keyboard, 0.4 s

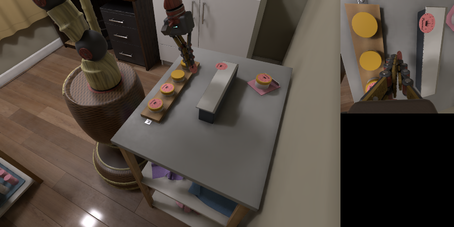R 44 480 678, 25 96 -13, 85 -28 -45, 0. Base. Camera 601, -6 76 65, 100 7 0

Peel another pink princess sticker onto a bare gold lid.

> a42 f15 w15 i1 j2
